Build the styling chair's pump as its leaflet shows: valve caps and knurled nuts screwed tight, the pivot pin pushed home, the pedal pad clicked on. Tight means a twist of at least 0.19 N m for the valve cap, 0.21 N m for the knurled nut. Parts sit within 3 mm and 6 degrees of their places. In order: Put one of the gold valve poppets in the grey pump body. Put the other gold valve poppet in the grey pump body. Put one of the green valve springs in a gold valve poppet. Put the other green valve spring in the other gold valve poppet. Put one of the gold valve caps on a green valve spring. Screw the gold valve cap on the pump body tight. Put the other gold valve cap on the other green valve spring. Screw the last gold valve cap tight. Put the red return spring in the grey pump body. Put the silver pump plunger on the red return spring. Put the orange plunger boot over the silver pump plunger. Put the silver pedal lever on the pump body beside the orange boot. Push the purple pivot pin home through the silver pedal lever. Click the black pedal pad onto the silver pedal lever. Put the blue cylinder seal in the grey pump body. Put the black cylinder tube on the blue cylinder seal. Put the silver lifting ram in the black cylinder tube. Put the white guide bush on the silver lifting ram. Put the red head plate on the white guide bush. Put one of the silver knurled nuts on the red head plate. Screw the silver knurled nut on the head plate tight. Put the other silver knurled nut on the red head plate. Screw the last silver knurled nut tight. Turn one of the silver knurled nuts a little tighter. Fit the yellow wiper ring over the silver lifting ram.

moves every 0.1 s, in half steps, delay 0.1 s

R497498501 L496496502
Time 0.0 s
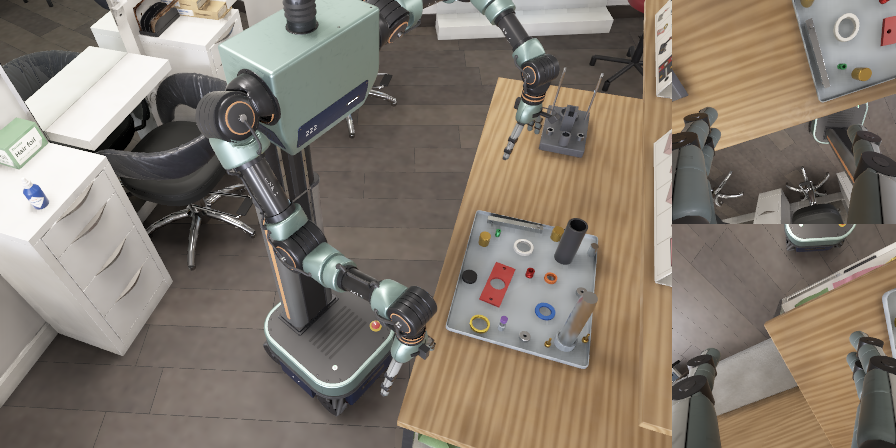C550 R525773377500600500569500573126t500425646i512574647m488574647e468730430 L620759539500600500432500427126t500575645i512426647m488426647e580666598

L495498501e500504500
R497496501e504508498 L495506501e500510500
Re505516496 L495516501e500520500
Re506522494 L496524502e500528500
Re507526492 L496530502e500532500
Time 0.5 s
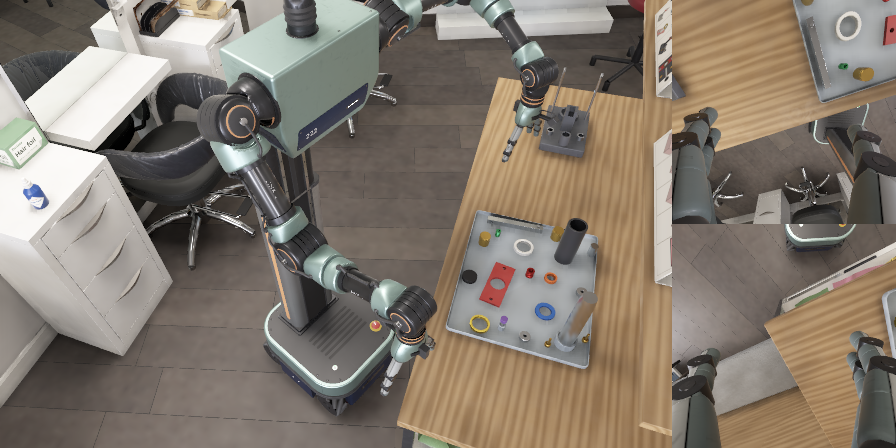C550 R525773377500600500569500573126t500425646i512574647m488574647e469732430 L620762539500600500431500427126t500575645i512426647m488426647e580668598

Re507528492 L496530502e500534500
Re507526492 L496528502e500532500
R497500498e507522492 L496522500e500528500
Re506514494 L495514501e500518500
R497500501 L495506501e500510500
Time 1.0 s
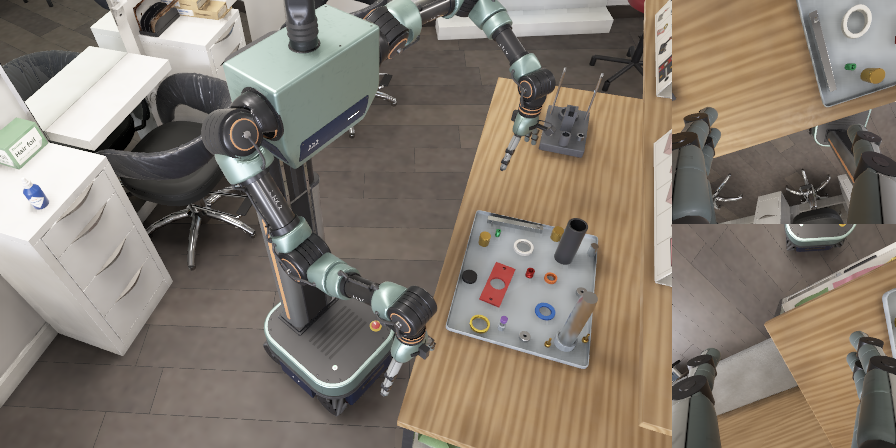C550 R525773376500600500569500573126t500425646i512574647m488574647e470740428 L620770539500600500431500427126t500575645i512426647m488426647e580676598

Le500502500
hold
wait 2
R496500500
R490500497
R482502492498504499500
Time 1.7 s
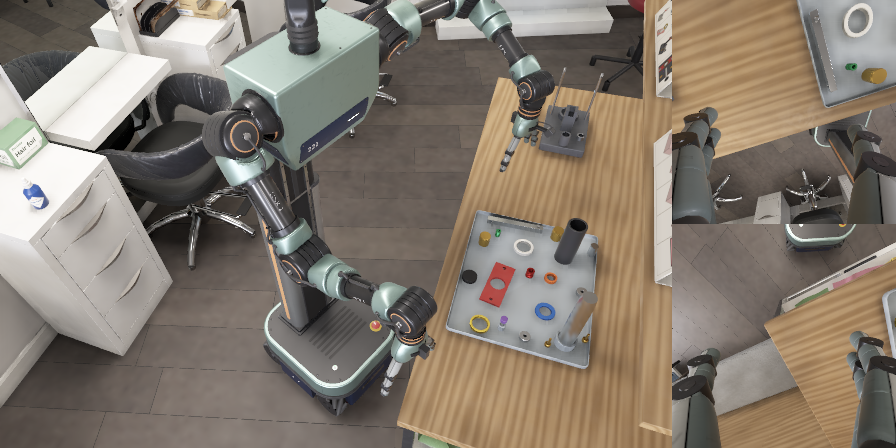C550 R525773377500600500569500573126t500425646i512574647m488574647e471741428 L620771539500600500431500427126t500575645i512426647m488426647e580678598

R470506488498506496500
R458510481498508496500
R447510476498510496500
R436510475496510495500
R429508475493510496500
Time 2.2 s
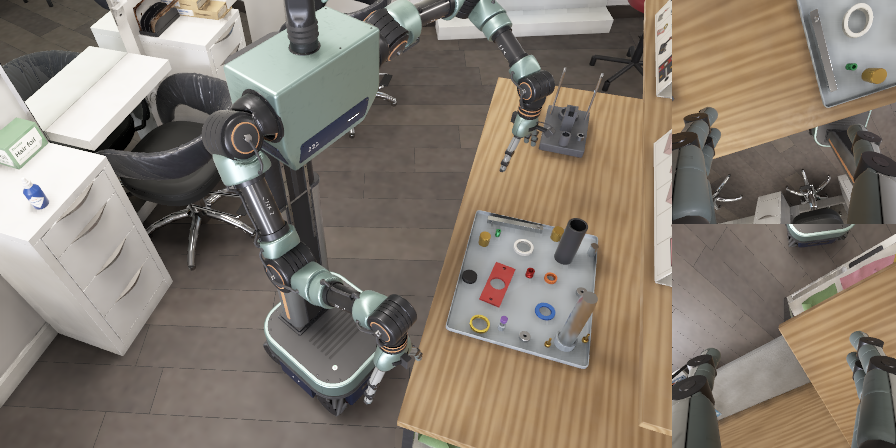C550 R515775372502600498574500568126t500425646i512574647m488574647e461743425 L620771539500600500431500427126t500575645i512426647m488426647e580678598

R423502477493510496500
R419498481493508496500
R420494487493506496500
R421490494493504496500
R425486503 L496496502
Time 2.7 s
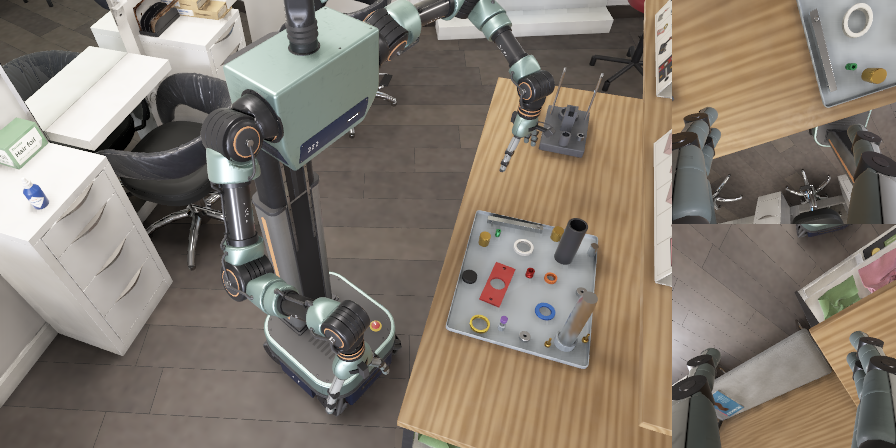C550 R495775367506599490578502562126t500425646i512574647m488574647e437744421 L620771539500600500431500427126t500575645i512426647m488426647e580678598

R430482513498498499500
R436480523500496500500
R444480533502494501500
R451480541503492502500
R457480547505492503500
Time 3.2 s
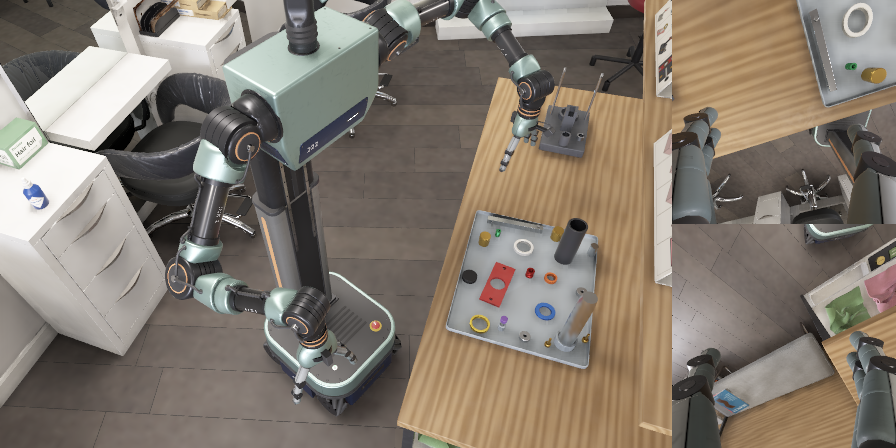C550 R479771372506599489576502565126t500425646i512574647m488574647e410735416 L620771539500600500431500427126t500575645i512426647m488426647e580677598

R461482549507492504500
R465484549509490505500
R470486548510492506500
R474488545510492506500
R481492537507494504500
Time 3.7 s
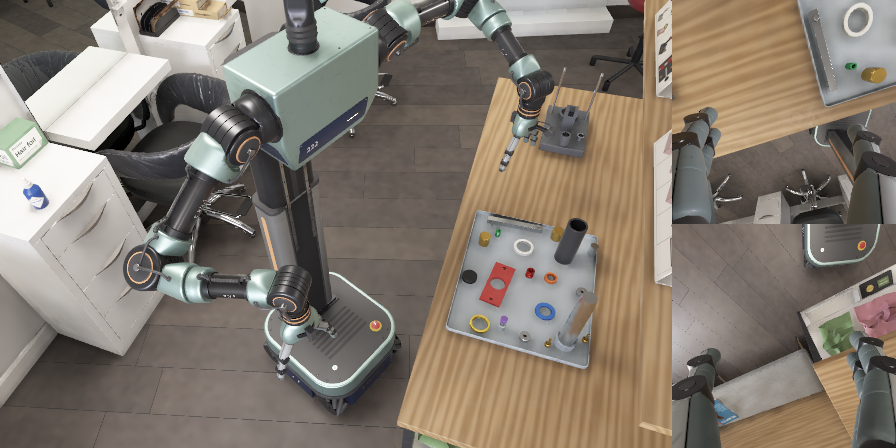C550 R470767385502600496571501570126t500425646i512574647m488574647e394720411 L620771539500600500431500427126t500575645i512426647m488426647e580677598

R486494529505496503500
R489494519505498503500
R492496509
hold
hold
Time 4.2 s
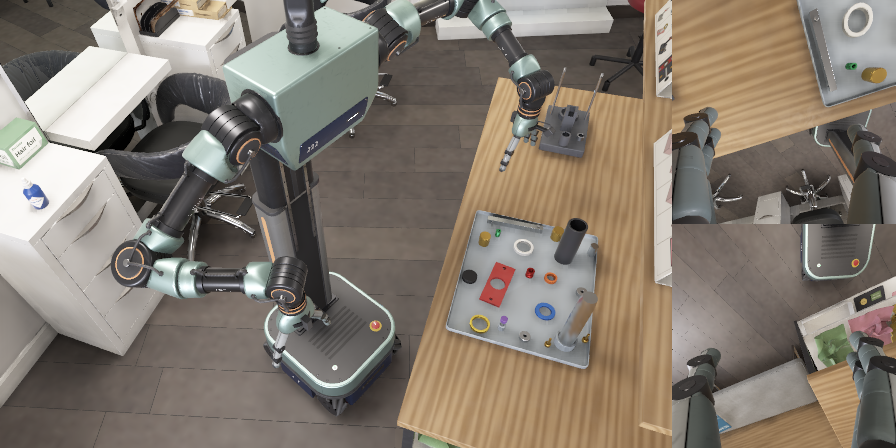C550 R467765391500600500569500572126t500425646i512574647m488574647e390714409 L620771539500600500431500427126t500575645i512426647m488426647e580677598

hold
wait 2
R496498500
hold
R496498502
hold
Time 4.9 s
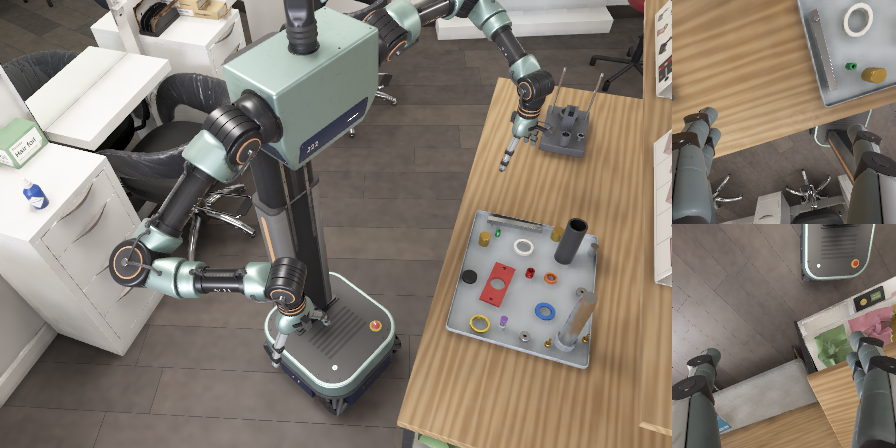C550 R467765391500600500569500572126t500425646i512574647m488574647e390713409 L620771539500600500431500427126t500575645i512426647m488426647e580677598

R497498501
R496502502 L499498502500496500500t500495500i500505500m500505500e491520508
R489516512500506500500 L504496498499484497500t500488500i500512500m500512500e479572513
R476536526500514500500 L509496492499468497500t500488500i500512500m500512500
R464556539498522499500 L515496486499448497500t500490500i500511500m500511500
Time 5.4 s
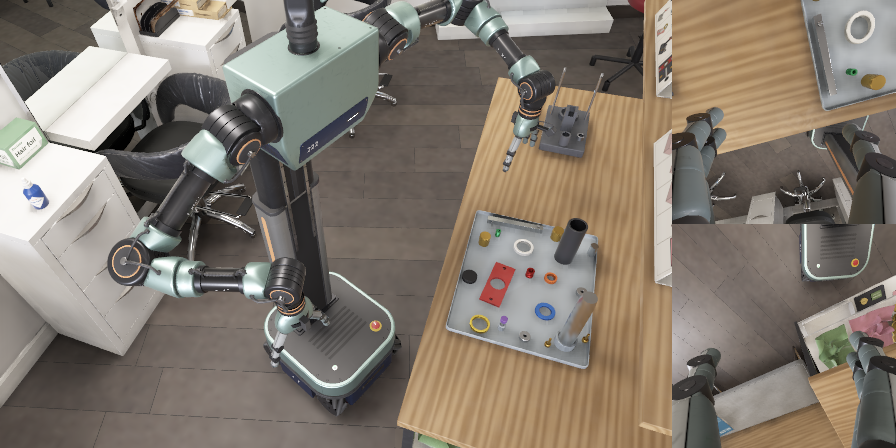C550 R465768392500600500571500570126t500425646i512574647m488574647e389713410 L621771538500600500438500422115t500567646i512434647m488434647e578683600

R458572550498528499500 L521498480499434497500t500493500i500511500m500511500
R453580554500530500500 L524496474499426497500t500495500i500511500m500511500
R453582554500532500500 L524496474499424497500t500495500i500511500m500511500
R452584556500532500500 L523496476499426497500t500494500i500511500m500511500
R452584556501532498500 L521496480500432496500t500492500i500511500m500511500
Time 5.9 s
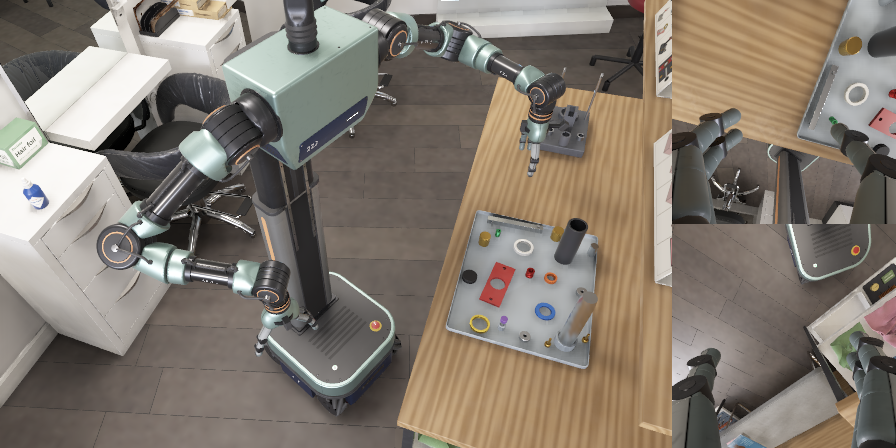C550 R454788405499600500587501549126t500425646i512574647m488574647e379713422 L627770532502600500496500400089t500557646i512450647m488450647e573709593

R452584556500532500500 L516496484500446496500t500492500i500511500m500511500
R452582556500532500500 L509496489499464497500t500491500i500512500m500512500
R453578554500532500500 L505498496500482500500t500491500i500512500m500512500
R456574549500528500500 L501500498500494500500t500491500i500512500m500512500
R467556537498522499500 Lt500491500i500512500m500512500
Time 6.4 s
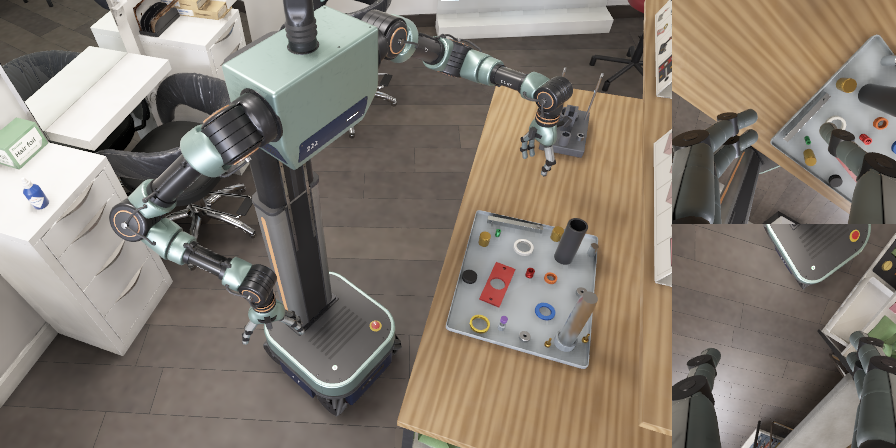C550 R442811420500600500598500521126t500425646i512574647m488574647e376721449 L631770529503600500532499405060t500544646i512467647m488467647e573718585

R477540528500516500500 L497498501t500489500i500513500m500513500
R487520515500508500500 Lt500488500i500512500m500512500
Lt500487500i500506500m500506500
Lt500487499i500504499m500504499
Lt500490499
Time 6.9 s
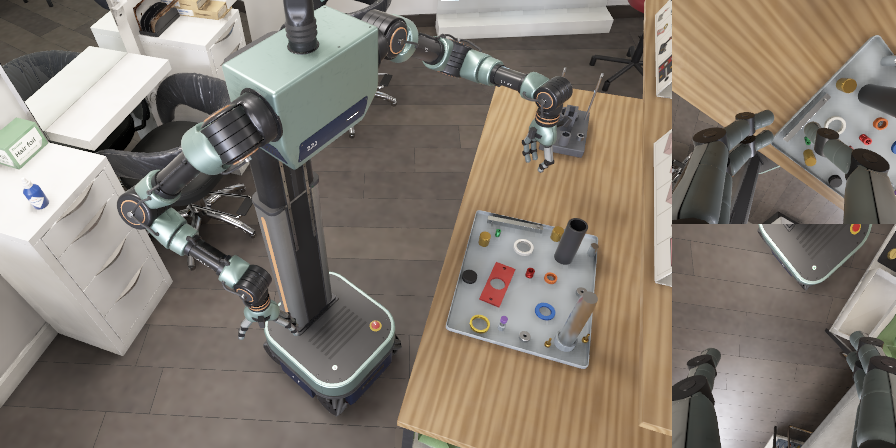C550 R438818425500600500599500512126t500425646i512574647m488574647e376723459 L631770529504600500532499405028t500528646i512482647m488482647e573718585

Lt500493498i500507498m500507498
Lt500496500i500501500m500501500
R501500498 L497496501t500494498i500504499m500504499
Lt500486495i500509497m500509497
Lt500499500i500501500m500501500
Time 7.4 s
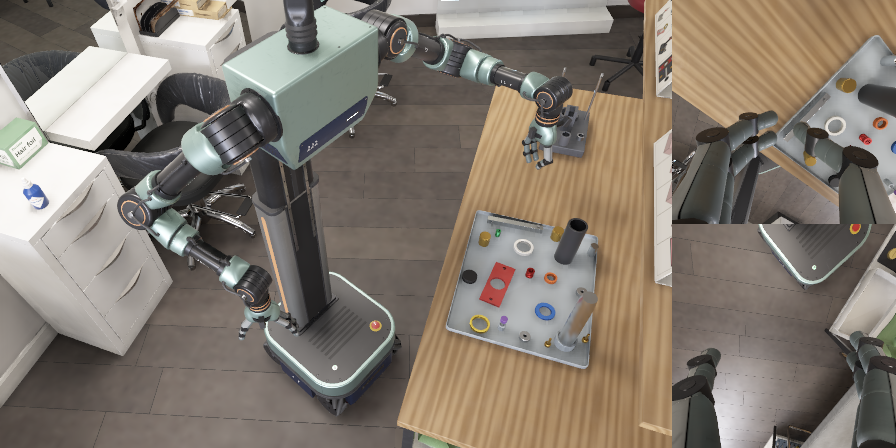C550 R438818424500600500599500512126t500425646i512574647m488574647e377723459 L631770529504600501531499405013t500517644i512486646m488486646e573718585

Lt500495499i500504499m500504499
Lt500506503i500493502m500493502
Lt500504502
B502497495
B508490484
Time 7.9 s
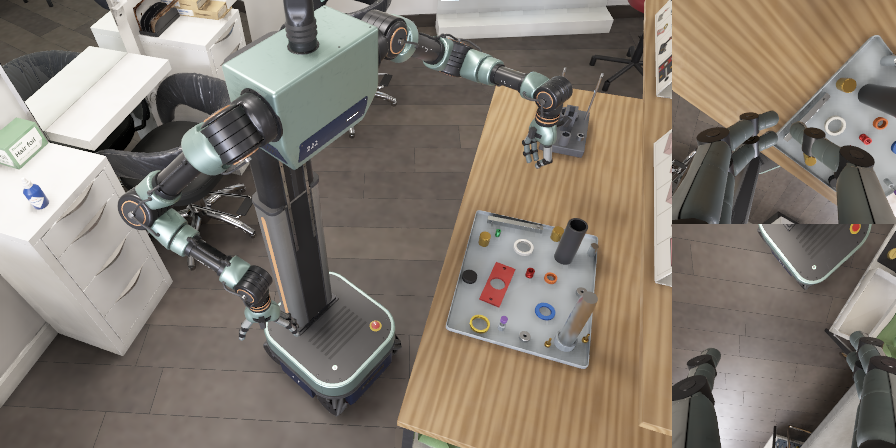C550 R438818424500600500599500512126t500425646i512574647m488574647e377723459 L631770529504600501531499405013t500516645i512485646m488485646e573718585

B515481468
R498502492 L496496491 B521472453
B526464441
B530460435
B531458431
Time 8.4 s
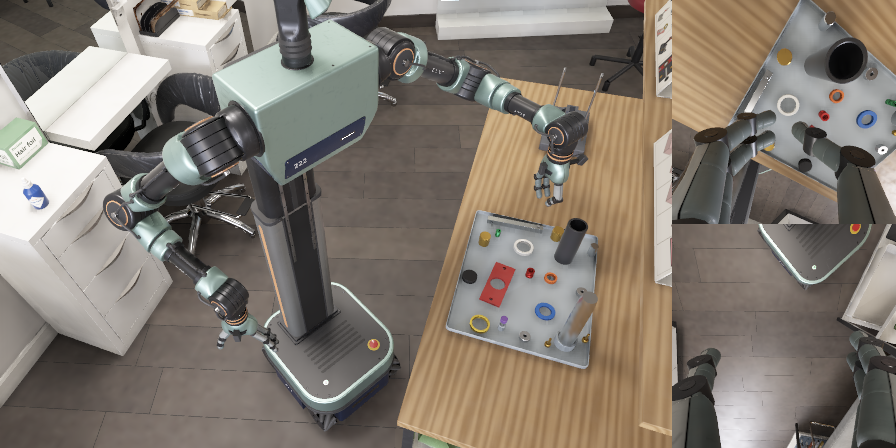C550 R422818413500600500600500496126t500425646i512574647m488574647e368723457 L629770486504600500516499401015t500517645i512484646m488484646e580717556

B531457429
B528461436
L498496508 B525466443
B519473455
B512483471
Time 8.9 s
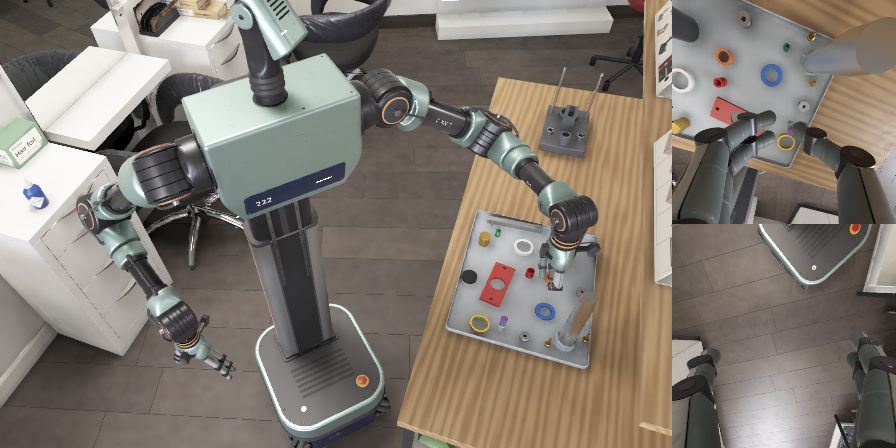C550 R395818401500600500596500472126t500425646i512574647m488574647e353723457 L613769423504600500492500400015t500517645i512484646m488484646e582717501

B506492486
hold
hold
hold
hold
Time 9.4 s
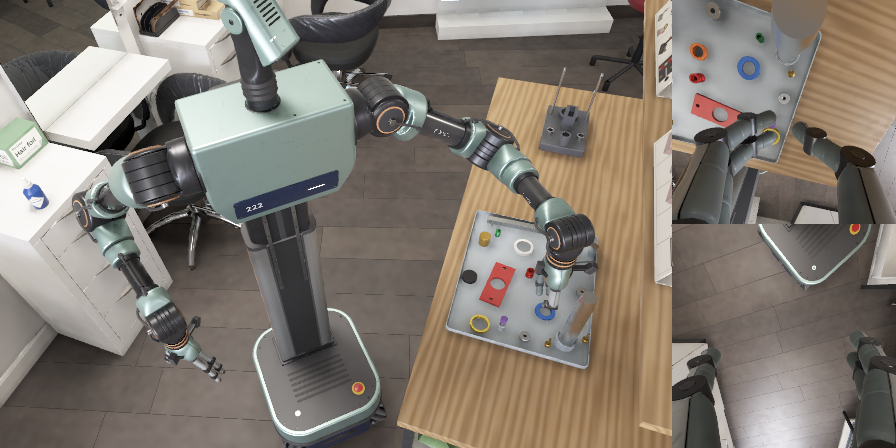C550 R391818401500600500595500469126t500425646i512574647m488574647e349723458 L610770415503600499489499401015t500517645i512484646m488484646e581717490

hold
hold
hold
hold
hold
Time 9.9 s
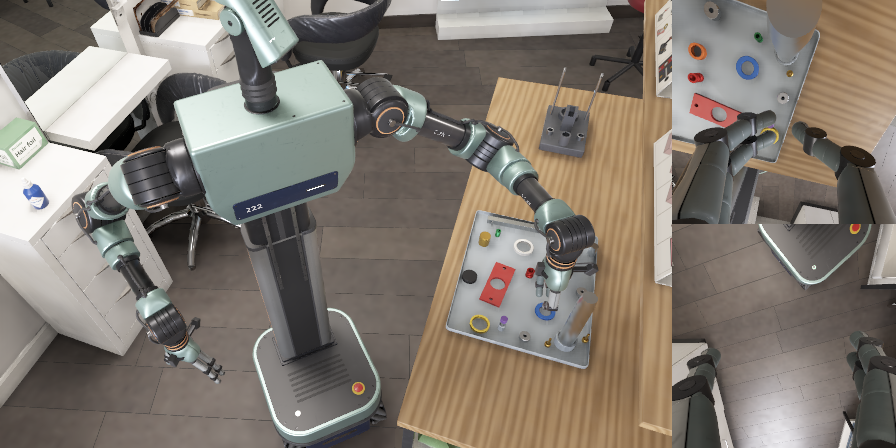C550 R390818400500600500595500469126t500425646i512574647m488574647e349723458 L609769414503600499489499401015t500517645i512484646m488484646e581717490

L499500502498486499500
L499500502498468499500
L499500502497450498500
L499500502497436498500
L499500502497428498500
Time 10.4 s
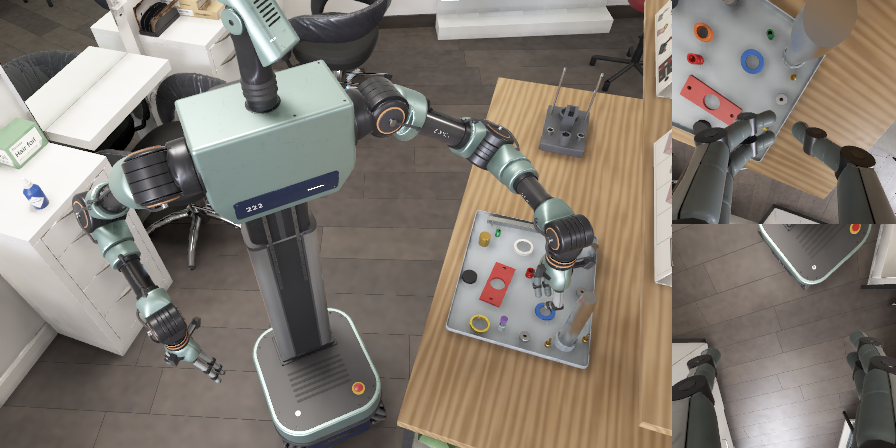C550 R390818400500600500595500469126t500425646i512574647m488574647e349723458 L609770414505600498517497401015t500517645i512484646m488484646e581717490

L501502503495426497500
L501502503495424497500
L498502503497426498500
L499500502497426498500
L499500502496424495500
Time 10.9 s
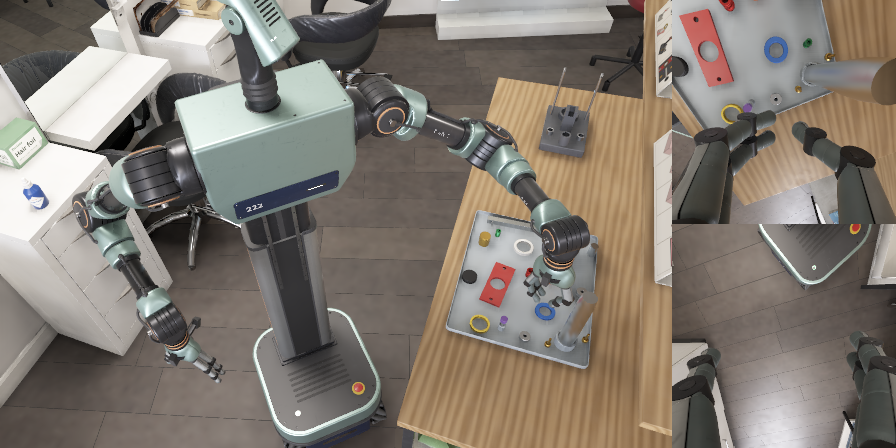C550 R390818401500600500595500469126t500425646i512574647m488574647e349723458 L610771415508600499576494435015t500517645i512484646m488484646e580718491

L501502503495426497500
L501502503492426498500
L501502503491426500500
L501500503489424499500
L500500504489426499500
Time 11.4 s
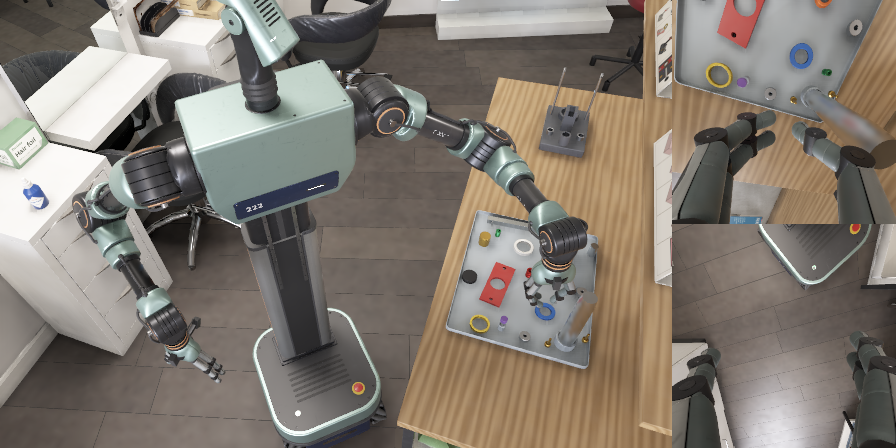C550 R390818400500600500595500469126t500425646i512574647m488574647e349723458 L610772415510599499599490499015t500517645i512484646m488484646e580719491

L498502503489426499500
L499502502488426500500
L500500500488426500500
L502500501491428500500
L501502503491434500500
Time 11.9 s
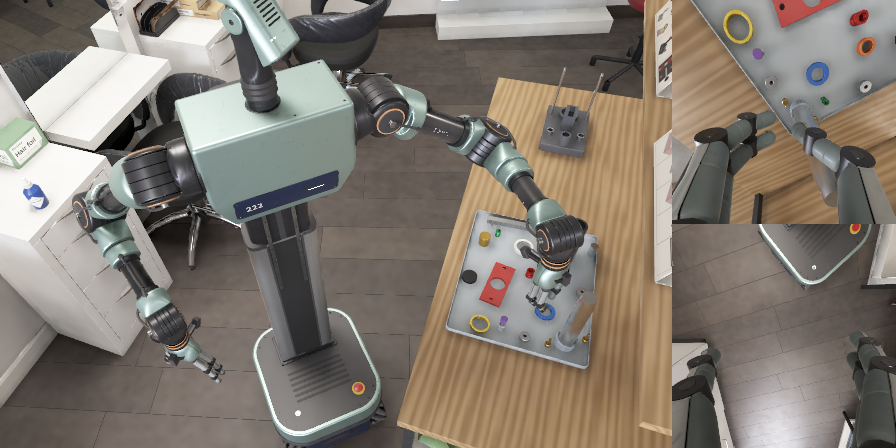C550 R390818400500600500595500469126t500425646i512574647m488574647e349723458 L611772416512599497577492563015t500517645i512484646m488484646e580717493

L500502500491450500500
L504502498496466500500
L512508491498484499500
L519512483
L514508487500500500500
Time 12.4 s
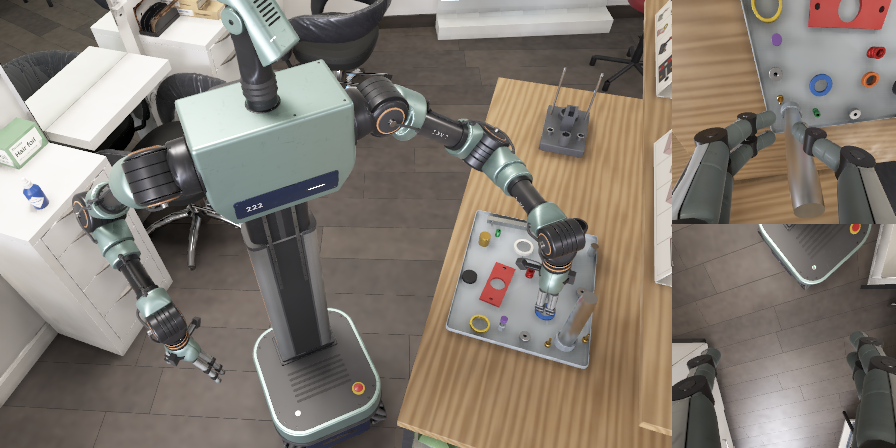C550 R390818401500600500595500469126t500425646i512574647m488574647e349723458 L613774414514599497552495586015t500517645i512484646m488484646e579719491

hold
hold
hold
hold
hold
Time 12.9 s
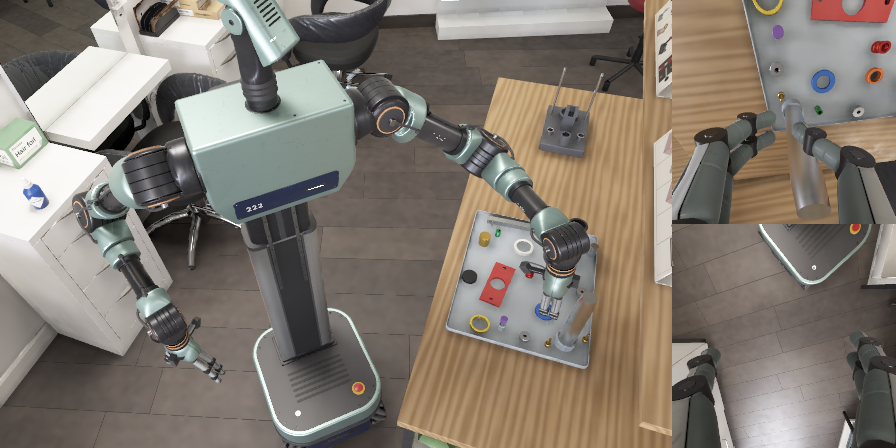C550 R390818400500600500595500469126t500425646i512574647m488574647e349723458 L614775413513599497552495586015t500517645i512484646m488484646e578722489

R500508500e500508500 L500506500e502508501
R500522500e500522500 L500520500e502522501
R499536502e500536500 L497536501e500536500
R499546502e503544502 L497546501e497544501
R499554502e510552503 L497552501e496550500
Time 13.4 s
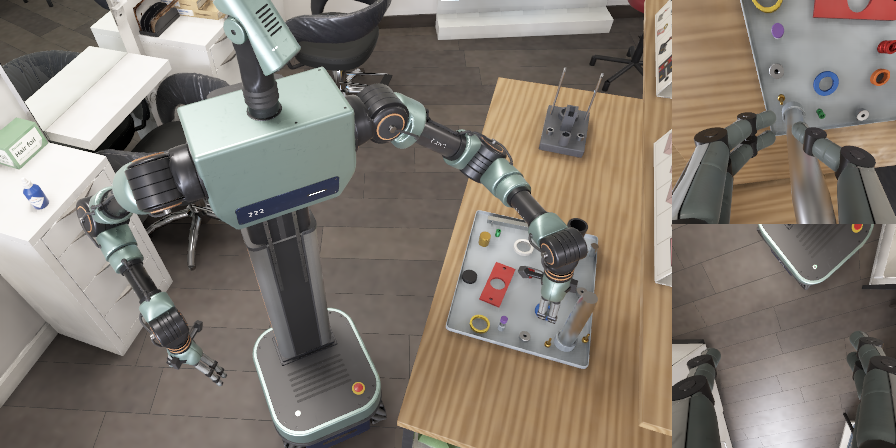C550 R390824401500600500595500469126t500425646i512574647m488574647e350728458 L614781413513599497552495585015t500517645i512484646m488484646e578726489

R500550500e506548501 L499548502e497546501
R498540499e500542500 L499540502e500540500
R497540501e500540500 L499540502e500540500
R499538502e498538499 L499536502e500538500
R499538502e498540499 L499536502e502540501
